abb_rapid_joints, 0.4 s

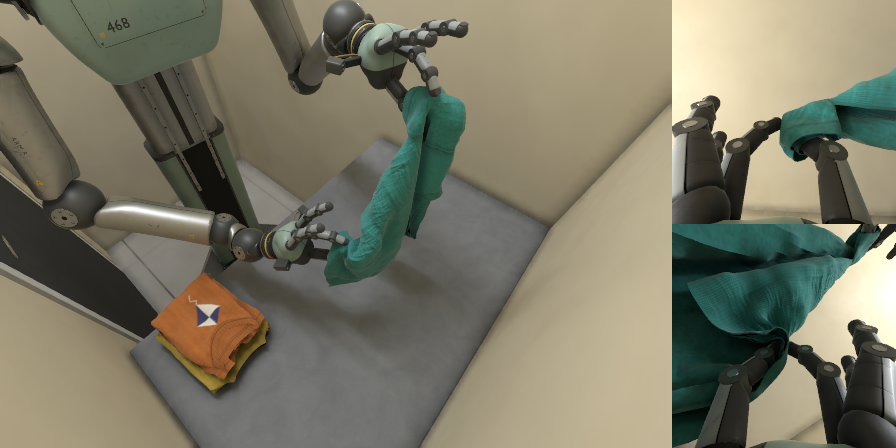R joints 13 14 -60 78 38 31 28, 576 51 282, 75 49 44, -37 -23 90, 0, tips 0 -10 146, 23 78 145, 0 7 149, -23 77 145. L joints -1 16 4 140 -20 -44 31, 582 206 524, 98 -20 0, 0 0 -100, 0, tips 0 8 146, 23 -78 145, 0 -9 149, -23 -78 145. Torso joints 907. Base. Camera 808 -147 785, -44 36 -82, 65 76 -2
T_ROB_R: MoveAbsJ [13.0,14.1,-60.4,78.3,37.7,31.2,27.6], vmax, fine, tool0;
T_ROB_R: g_MoveTo 0.0;
T_ROB_R: Set_thumb [0.0,-9.7,146.3];
T_ROB_R: Set_index [23.0,77.9,145.0];
T_ROB_R: Set_middle [0.0,7.0,148.5];
T_ROB_R: Set_ring [-23.0,77.2,144.7];
T_ROB_L: MoveAbsJ [-1.0,15.8,3.7,140.5,-20.5,-44.0,31.1], vmax, fine, tool0;
T_ROB_L: g_MoveTo 0.0;
T_ROB_L: Set_thumb [0.0,8.3,146.1];
T_ROB_L: Set_index [23.0,-78.0,145.2];
T_ROB_L: Set_middle [0.0,-8.7,148.7];
T_ROB_L: Set_ring [-23.0,-77.7,144.9];
Set_torso [907.0];
Set_base [0.0,0.0,0.0];

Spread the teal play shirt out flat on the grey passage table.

T_ROB_R: MoveAbsJ [13.6,16.3,-60.1,80.9,36.2,27.8,27.8], vmax, fine, tool0;
T_ROB_R: Set_thumb [0.0,9.0,136.6];
T_ROB_R: Set_index [23.0,78.3,144.8];
T_ROB_R: Set_middle [0.0,-21.3,132.7];
T_ROB_R: Set_ring [-23.0,77.8,144.8];
T_ROB_L: MoveAbsJ [-1.0,15.8,3.6,140.5,-20.4,-44.0,31.0], vmax, fine, tool0;
T_ROB_L: Set_thumb [0.0,-9.9,136.7];
T_ROB_L: Set_index [23.0,-77.9,145.2];
T_ROB_L: Set_middle [0.0,20.2,133.0];
T_ROB_L: Set_ring [-23.0,-77.8,144.9];
Set_base [-0.1,0.0,0.0];
